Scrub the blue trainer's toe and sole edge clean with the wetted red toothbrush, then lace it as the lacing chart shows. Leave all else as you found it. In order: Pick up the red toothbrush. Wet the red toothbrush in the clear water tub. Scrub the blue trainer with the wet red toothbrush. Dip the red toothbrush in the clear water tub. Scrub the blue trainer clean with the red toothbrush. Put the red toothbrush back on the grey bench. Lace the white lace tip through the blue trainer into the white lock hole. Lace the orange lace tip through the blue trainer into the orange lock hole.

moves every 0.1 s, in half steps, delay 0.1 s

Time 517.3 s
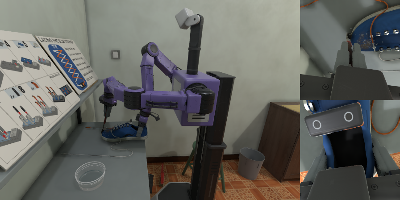C518 R482640482473596499498501600073e498511518 L431613488484599500586514451009e482558416

L545502525496558471500e503516535
L548500519499552471500e504512522
L551500513501554470500e503514518
L548502505498578470500e503516525
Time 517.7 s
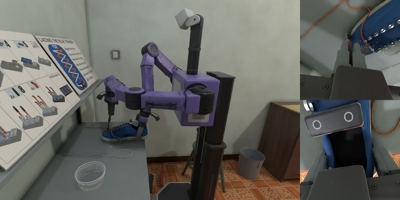C518 R482640482473596498497501600073e498511518 L437613493496600501565503424009e483560421

L543502499496600471500e505520528
L531504495496582478500
L516502496495546486500
L505502497495516494500
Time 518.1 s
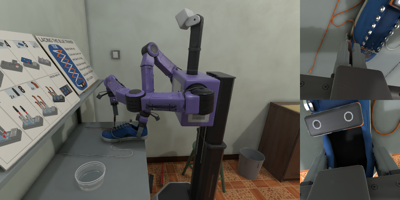C518 R482640482472596498496501600073e498511518 L445613494510599500522497403009e483564423

hold
L502502496
hold
L498502497495496496500
